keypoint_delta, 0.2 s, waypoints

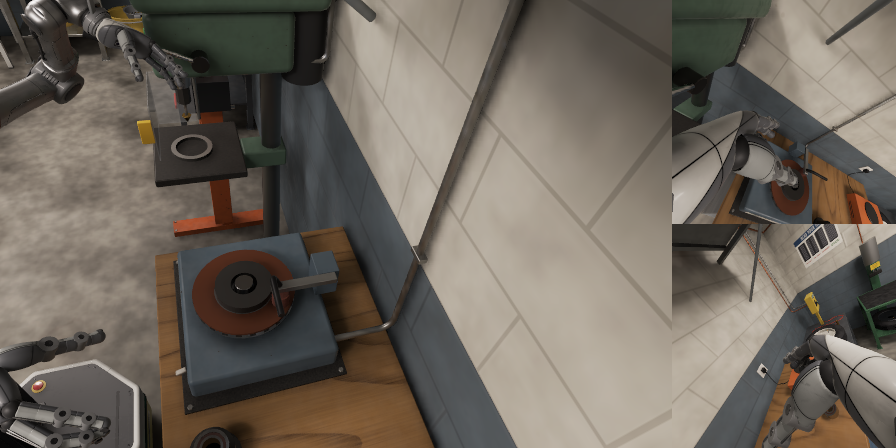R -243 563 234, 87 38 33, 33 6 -94, 104, tips 9 -10 133, 25 112 135, 7 113 135, -11 113 131. L -366 532 905, 41 39 -82, -75 -36 -55, 84, tips 15 -34 138, 27 -136 123, 6 -131 133, -12 -122 129. Camera 998, 8 73 68, 99 -10 0

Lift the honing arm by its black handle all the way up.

L500500500533516525467484476t514431466i502483484m499469481r494469480
